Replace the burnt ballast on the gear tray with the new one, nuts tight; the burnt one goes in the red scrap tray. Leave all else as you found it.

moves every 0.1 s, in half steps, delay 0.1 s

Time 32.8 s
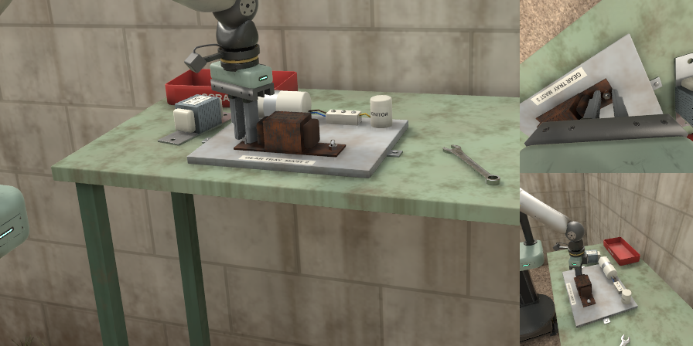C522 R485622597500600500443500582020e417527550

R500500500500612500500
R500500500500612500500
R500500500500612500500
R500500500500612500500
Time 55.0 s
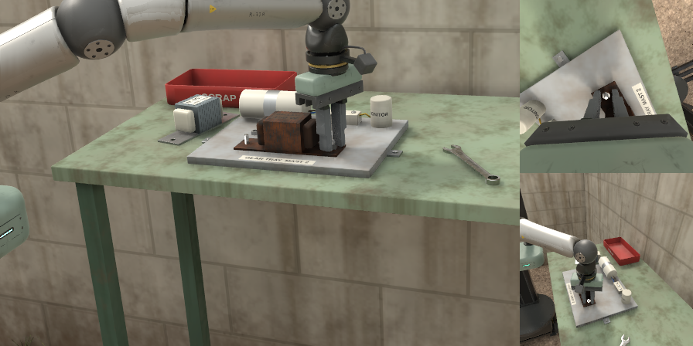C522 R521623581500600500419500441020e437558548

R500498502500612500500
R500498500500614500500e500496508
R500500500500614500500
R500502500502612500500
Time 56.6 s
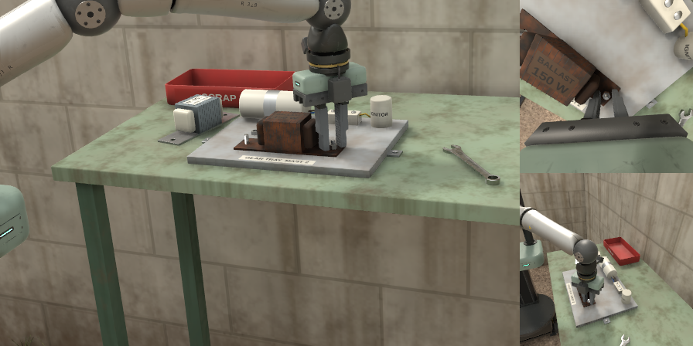C522 R521623582500600500596500527020e434552560

R500500500500604500480
R500500500500564498500
R500500500500522500500
hold
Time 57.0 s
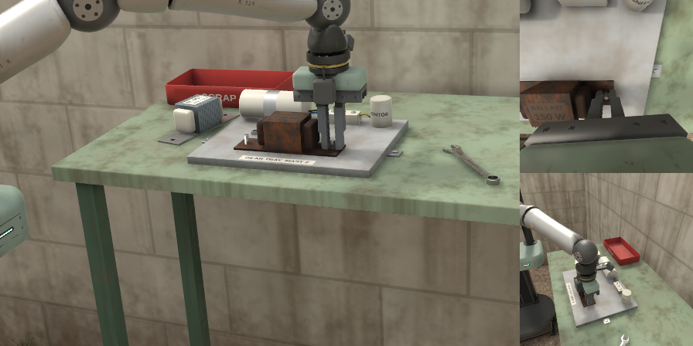C522 R521623581500600500594500467012e434551563

R500500500500492500500
R500500500500452500500
R500500500500408500500
R500500500500390500500
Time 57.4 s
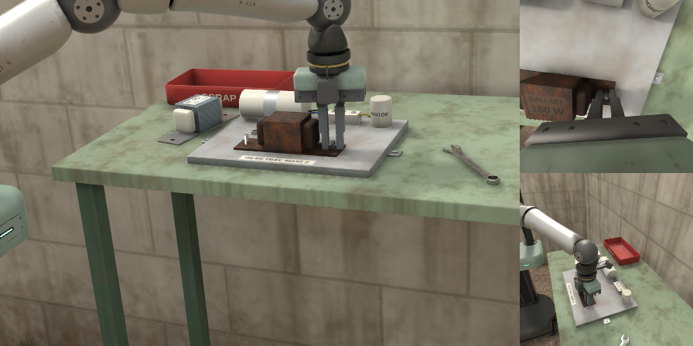C522 R521623581500600500600500492012e434552563

R500500500500388500500
R500500500500388500500
R500500500500386500500e503506478
R500500500500386500500
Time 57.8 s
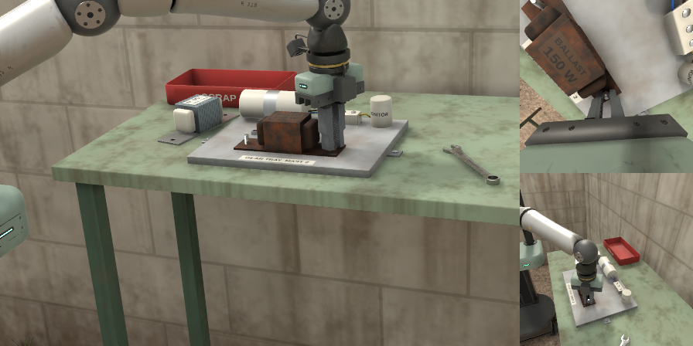C522 R521623581500600500570500571012e434552560

R500500500500388500500
R500500500500388500500
R500500500500386500500
R500500500500388500500
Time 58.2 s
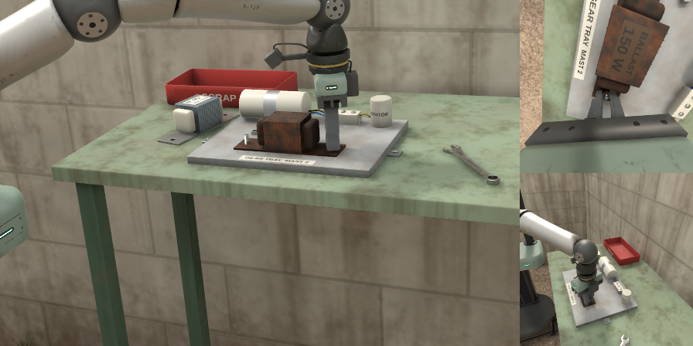C522 R521623581500600500491500600012e435554556

R500500500500388500500
R500500500500386500500
R500500500500388500500
R500500500500388500500e505512484
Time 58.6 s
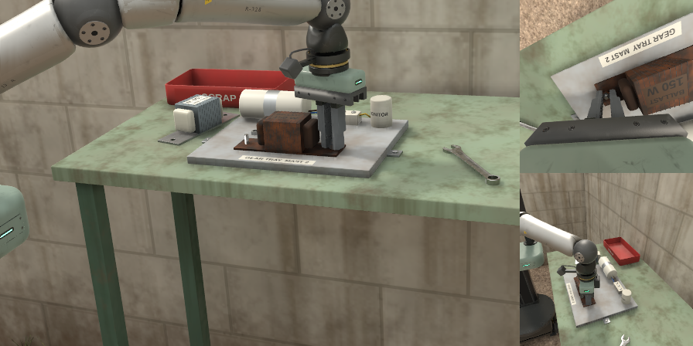C522 R521623581500600500418500557012e436555553

R500500500500386500500
R500500500500386500500
R500500500500388500500
R500500500500388500500
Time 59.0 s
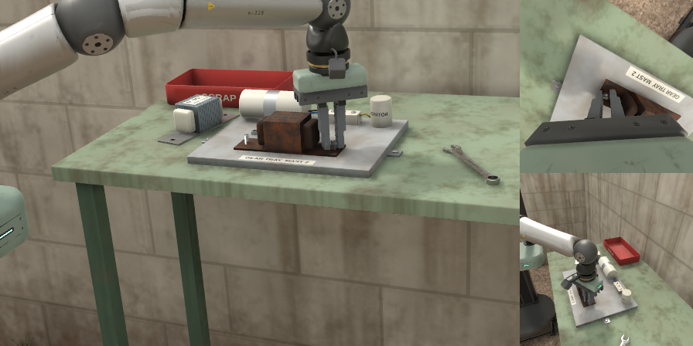C522 R521623581500600500404500473012e437557550

R500500500500388500500
R500500500500388500500e505512486
R500500500500386500500
R500500500500386500500
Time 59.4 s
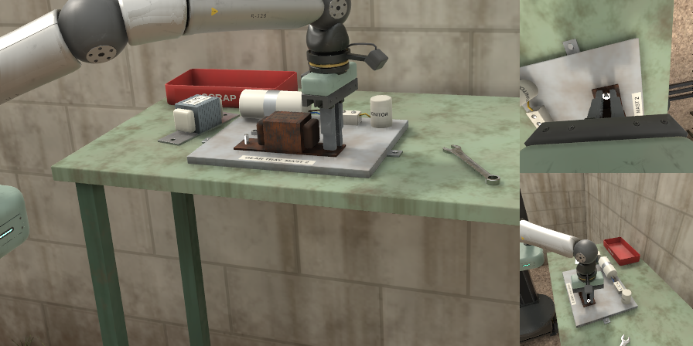C522 R521623581500600500458500409012e438560547

R500500500500396500500
R500500500500436500500
hold
hold
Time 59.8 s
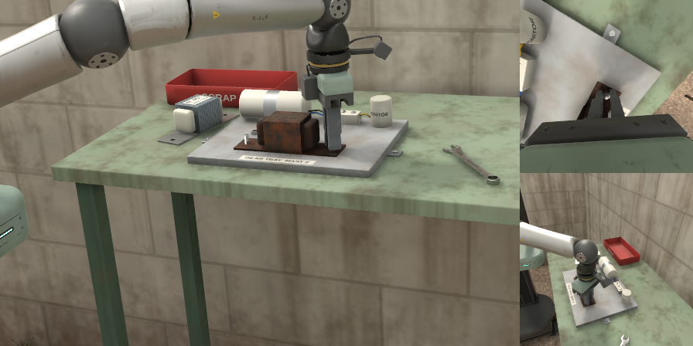C522 R521623582500600500518500402012e438561546

R500500500500500500500
hold
R500500500500500500510
R500500500500500500508
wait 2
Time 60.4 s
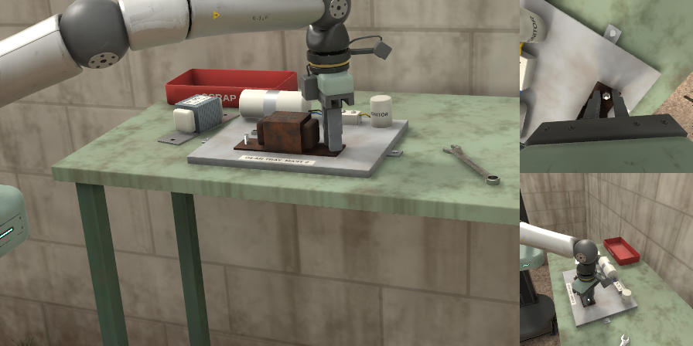C522 R521623581500600500519500402020e438561546

R498500500500508500500
R498500500500548500500
R500500500500592500500
R502500502500610500500e498496506
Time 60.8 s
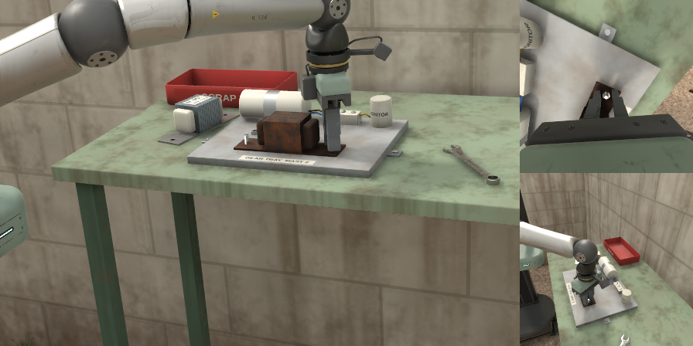C522 R521623581500600500502500400020e438560546

R500498500500612500500
R500500498500612500500
R500500500500612500500
R500500500500612500500
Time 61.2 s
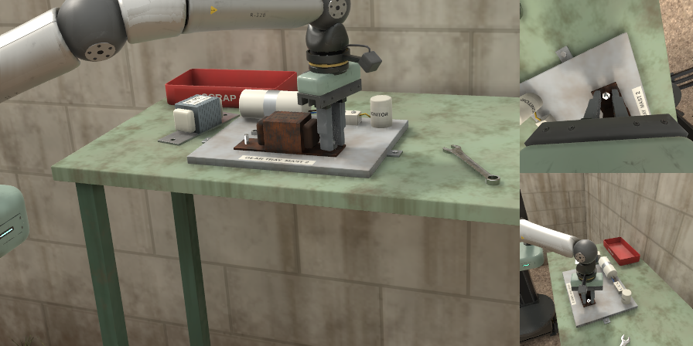C522 R521623581500600500426500433020e437558548

R500500500500614500500
R500500500500614500500
R500500500500612500500
R500500500500612500500e498496508
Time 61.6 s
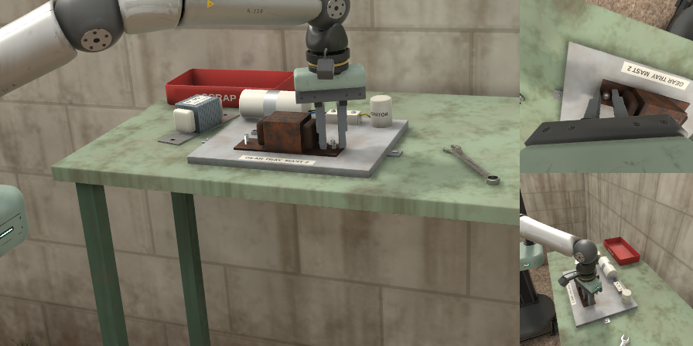C522 R521623581500600500401500514020e436556551

R500498500500612500500
R500500498500612502500
R500500500500612500500
R500502500500614500500
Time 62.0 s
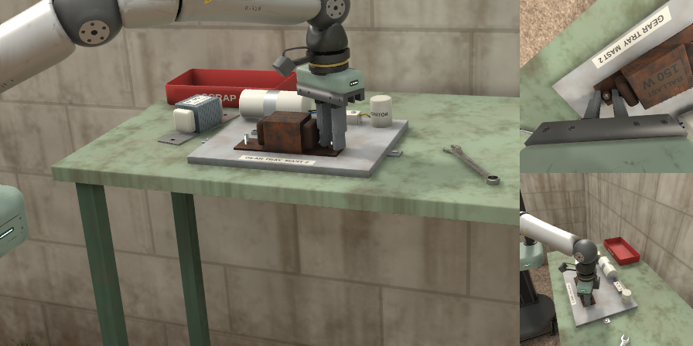C522 R521623581500600500447500585020e436555553

R500498500500614500500
R500498502500612500500
R500500500500612500500
R500502500500612500500
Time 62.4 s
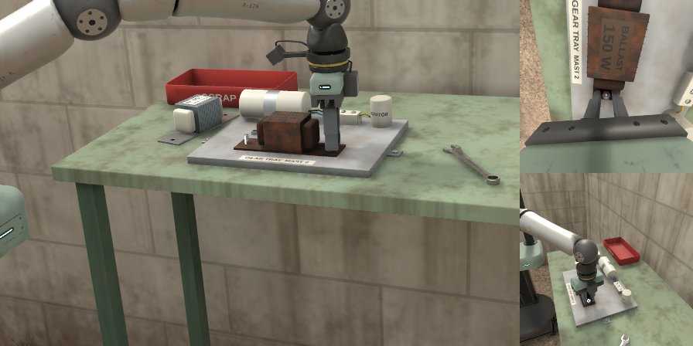C522 R521623582500600500531500595020e435553557

R500500500500612500500e498496508
R500500500500612500500
R500500500500614500500
R500500500500614500500
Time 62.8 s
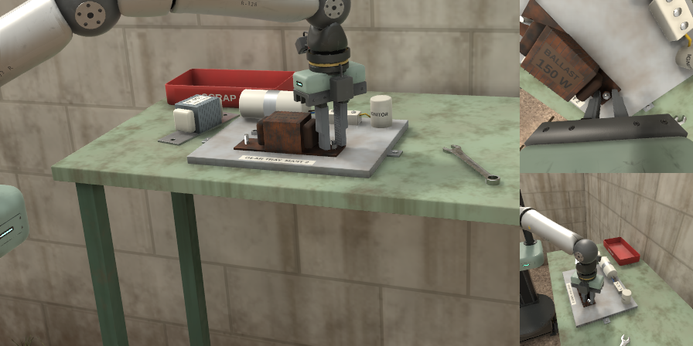C522 R521623581500600500593500538020e434552560

R500500500500604498480
R500500500500564498500
hold
R500500500500502500500
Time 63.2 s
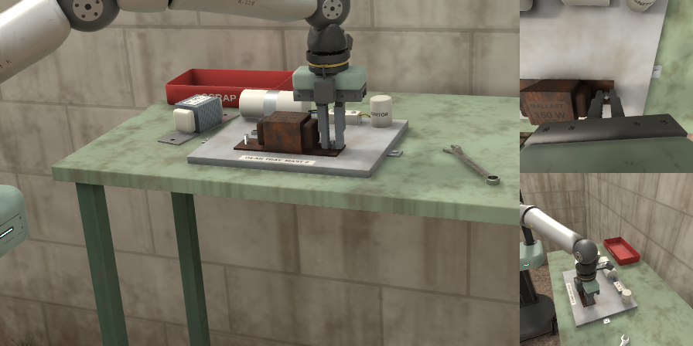C522 R521623581500600500595500468013e433551563

R500500500500492500500
R500500500500452500500
R500500502500408500500
R500500502500390500500
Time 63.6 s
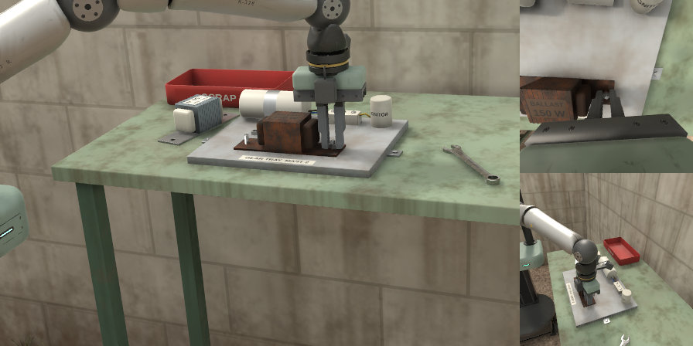C522 R521623581500600500598500482012e434551562

R500500502500388500500
R500500500500388502500
R498500500500386502500e505510480
R498500500500386500500
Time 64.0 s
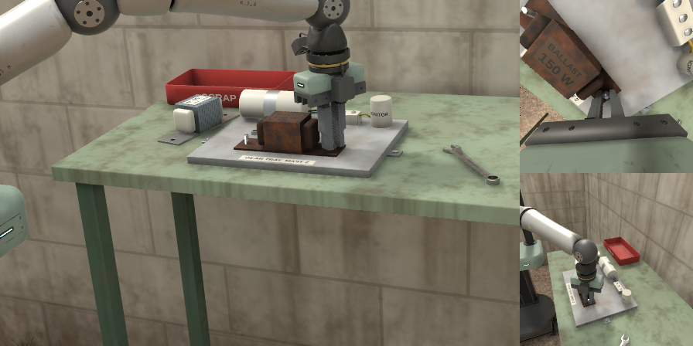C522 R521623581500600500578500563012e434552559

R498500502500388500500
R498500500500388500500
R498500500500388502500
R498500500500388502500
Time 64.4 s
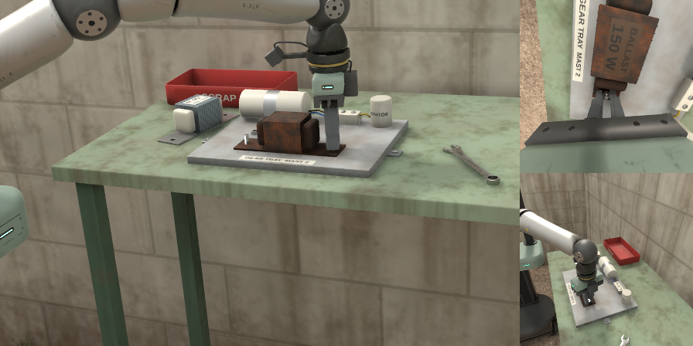C522 R521623581501600500501500600012e435553555

R498500500500386500500
R498500500500386500500
R498500500500388500500e507510484
R498500500500388500500
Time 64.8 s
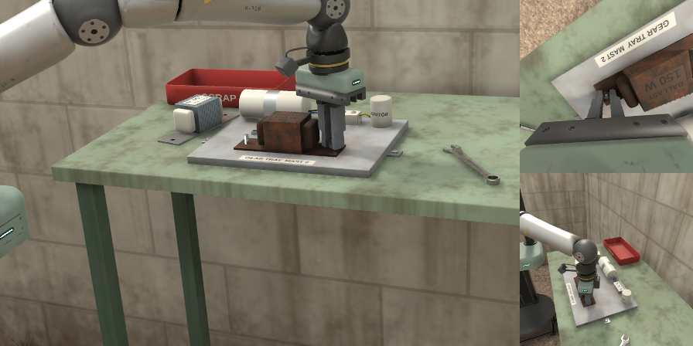C522 R521623582500600500424500565012e436555553

R498500500500388500500
R500500500498388500500
R500500500498388500500
R500500500500388500500
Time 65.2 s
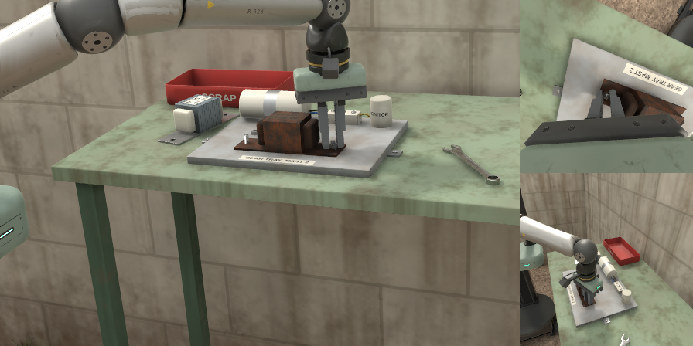C522 R521623582500600500401500484012e437557550

R500500500500386500500e505514484
R500500500500386500500
R500500500500388500500
R500500500500388500500
